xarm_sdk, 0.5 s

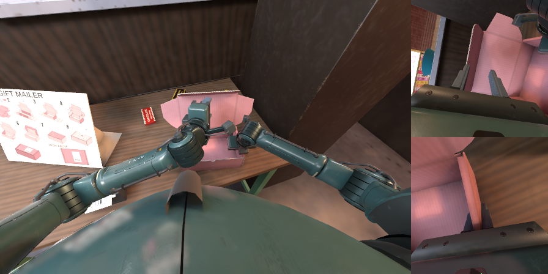R 491 -182 799, 37 -1 -93, 0 -100 1, 9. L 486 -50 1043, 91 -32 -27, -28 1 -96, 44. Base. Head -5 52. Camera 101 -6 1385, 62 -6 -78, -9 -100 0
right.set_servo_cartesian([490.9, -182.1, 798.8, 179.6, -21.8, 0.0])
right.set_gripper_position(70)
left.set_servo_cartesian([486.2, -49.5, 1042.5, -105.7, -4.8, -107.8])
left.set_gripper_position(340)
base.move(0.0, 0.0, 0.0)
head.move(-5.3, 51.7)

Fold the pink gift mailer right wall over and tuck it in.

right.set_servo_cartesian([489.6, -182.0, 779.8, 179.5, -22.8, 0.1])
right.set_gripper_position(0)
left.set_servo_cartesian([466.6, -50.5, 1041.9, -109.3, -5.8, -107.4])
base.move(0.0, -0.1, 0.0)
